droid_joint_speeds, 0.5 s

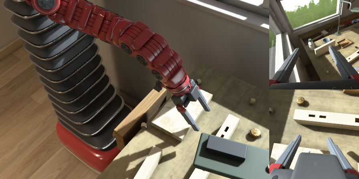R joints 27 9 -25 16 -32 -24 -13, 710 -84 70, 49 15 -86, 11 -99 -11, 70. L joints 31 11 -20 30 10 -35 137, 728 211 412, 86 -35 -38, -40 -91 -8, 80. Torso joints 887. Camera 924 -590 846, -45 46 -76, 77 63 -8

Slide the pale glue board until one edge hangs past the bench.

[0.03, -0.02, 0.03, -0.03, 0.04, 0.06, 0.01, 0.13, 0.00, 0.00, 0.00, 0.00, 0.00, 0.00, 0.00, 0.00, 0.000]
